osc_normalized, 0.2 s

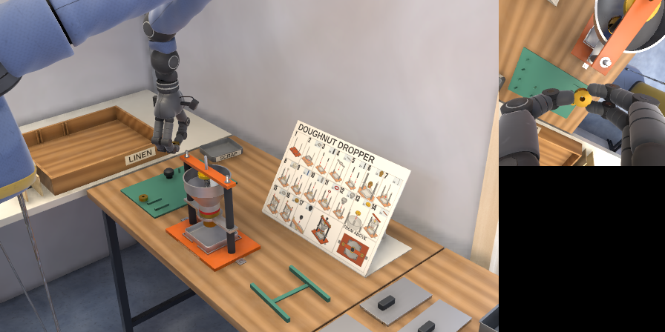R 618 -29 240, 1 0 -100, -90 -43 -1, 17, tips 0 -22 159, 15 17 160, -15 17 160. Base. Camera -269 -1366 1036, 58 66 -48, 74 -67 -3

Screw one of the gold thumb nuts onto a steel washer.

[-0.055, -0.147, 0.093, -0.001, 0.000, 0.195, 0.97, 0.000, 0.000, 0.000, 0.000, 0.000, 0.000, 0.000, 0.000, 0.000, 0.000, 0.000, 0.000]
